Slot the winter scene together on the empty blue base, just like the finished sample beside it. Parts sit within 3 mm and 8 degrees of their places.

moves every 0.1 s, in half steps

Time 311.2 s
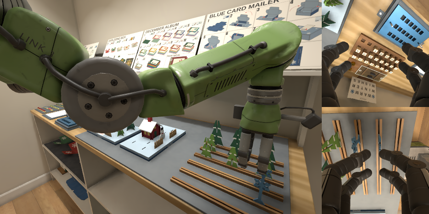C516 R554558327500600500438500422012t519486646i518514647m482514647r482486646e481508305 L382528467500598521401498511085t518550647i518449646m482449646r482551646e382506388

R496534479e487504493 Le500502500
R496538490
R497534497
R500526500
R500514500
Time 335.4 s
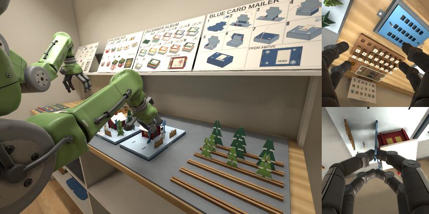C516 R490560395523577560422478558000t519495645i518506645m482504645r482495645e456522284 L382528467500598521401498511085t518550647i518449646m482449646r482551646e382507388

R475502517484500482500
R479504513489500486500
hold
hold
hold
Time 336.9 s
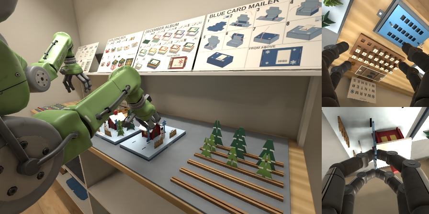C516 R489558396522577559421479557000t519495645i518506646m482504645r482495645e456522285 L381528467500598521401498511085t518550647i518449646m482449646r482551646e382507388

hold
R499504496500500497500
hold
R500504497
R503504497
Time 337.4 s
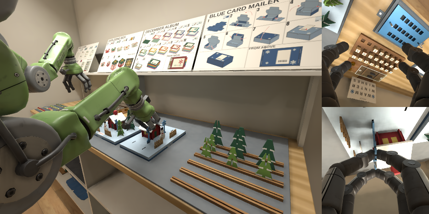C516 R489559396523577559419481556000t519495645i518506646m482504645r482495645e457522285 L381528467500598521401498511085t518550647i518449646m482449646r482551646e382507388

R506502494
R507502490
R508502489
R510502490
R510502490
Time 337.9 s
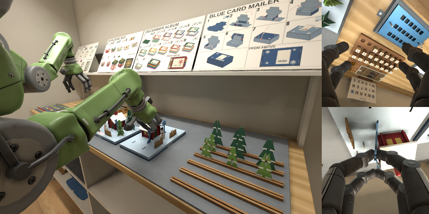C516 R490560395523577559419481556000t519494645i518506646m482504645r482495645e456522284 L381528467500598521401498511085t518550647i518449646m482449646r482551646e382507388

hold
R500502497
R494500503
R489498506497500497500
R480498514490500490500
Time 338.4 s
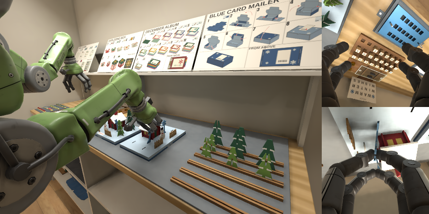C516 R490560395524577559419482556000t519494645i518506645m482504645r482495645e456522284 L381528467500598521401498511085t518550647i518449646m482449646r482551646e382507388

R476498518484500482500
R482498513489500486500
hold
hold
hold
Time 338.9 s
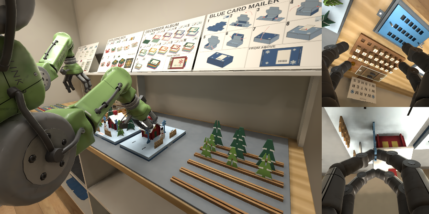C516 R487560398531579553418494557000t519494645i518506646m482504645r482495645e459522289 L381528467500598521401498511085t518550647i518449646m482449646r482551646e382507388

R499500499500500497500
R497504500499500496500t499527482i501457464
R497506500
R499508499499500499500t499521488i501465475m500468478r500532478
Rt500508496i500486493m500488494r500512494
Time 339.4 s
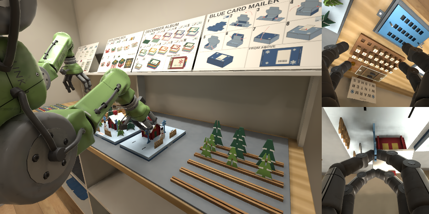C516 R486562398533579552418496557000t518494645i518506646m482505645r482495645e459522289 L381528467500598521401498511085t518550647i518449646m482449646r482551646e382507388

Rt501500500i500500501m500500501r500500501
Rt501499500i500501500m500501500r500499500
Rt501499499i500501499m500501499r500499499
Rt500498500i500501499m500501499r500499499
Rt500496500i500503500m500503500r500497500
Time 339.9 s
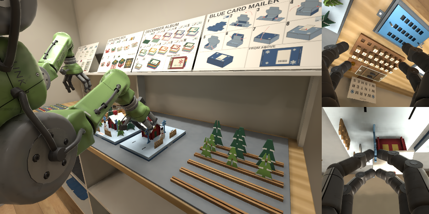C516 R486562398533579552418496557002t519491645i518509646m482507645r482492645e459522289 L381528467500598521401498511085t518550647i518449646m482449646r482551646e382507388

Ri500503500
Ri500503500m500504500r500496500
Rt500498500i500503500m500504500r500496500
R500494497t500498501m500504501r500496501
R500476497
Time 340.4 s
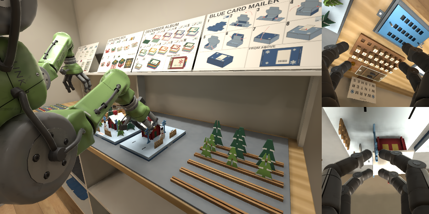C516 R486562398533579552418496557010t519487646i518513646m482512646r482487646e459522289 L381528467500598521401498511085t518550647i518449646m482449646r482551646e382507388

R501456499500498500500
R508452497494492497500
R521458496487486496500m500501500
R534472494482478493500
R544482493477474492500
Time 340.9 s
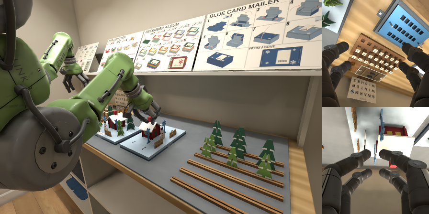C516 R490551397530582549413503548012t519486646i518514646m482514646r482486647e459522294 L381528467500598521401498511085t518550647i518449646m482449646r482551646e382507388

R548488491477472492500
R549488493477470492500
R549492490476468493500
R549492490476468493500
R548492491477468494500
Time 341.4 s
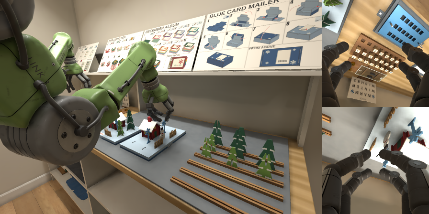C516 R502550395524589539404516523012t519486646i518514646m482514646r482486647e462520304 L381528467500598521401498511085t518550647i518449646m482449646r482551646e382507388

R549492493479468496500
R551492491479468496500
R551492491479468496500
R549492493480466497500
R549492493482466499500
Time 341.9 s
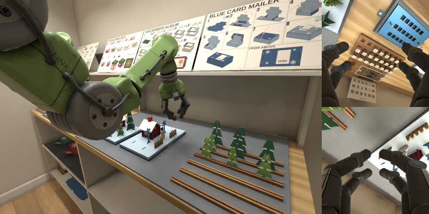C516 R516548393516595526403520486012t519486646i518514646m482514646r482486647e470516315 L381528467500598521401498511085t518550647i518449646m482449646r482551646e382507388

R549494490482466499500
R549494490482466499500
R548494491483466500500
R548494491484466501500
R551496491483466503500
